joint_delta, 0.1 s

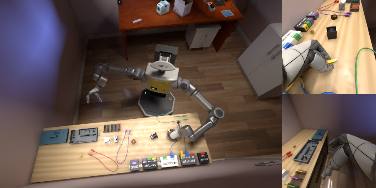R joints -11 86 50 118 -117 98 -82, 465 -540 244, 55 15 -82, 25 -97 0, 104, tips 9 -10 133, 25 112 135, 6 113 135, -11 113 131. L joints 45 70 -42 106 -83 66 -166, 506 202 20, -38 -21 -90, -80 56 21, 7, tips 16 -33 135, 16 -67 136, 7 -47 80, -11 -43 72. Torso joints 454. Base. Camera 806 35 1335, -43 -15 -89, -26 96 -3

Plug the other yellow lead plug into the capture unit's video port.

Ri500500500m500500500r500500500 L438525536535499422465499t500500499i500500500m500500500r500500500 B500500500
